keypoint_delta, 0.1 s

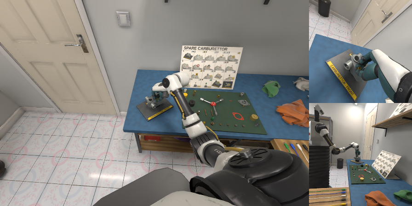R 21 588 532, -4 100 2, -84 -5 54, 2, tips 15 38 124, 25 54 125, 6 56 125, -10 42 57, -22 42 52. Base. Head -26 49. Camera 694, 0 76 65, 100 0 0

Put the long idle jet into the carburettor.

R497499497494501502514501509t502512496i498492497m499492497r499500499l500500499 B500500500 E501500
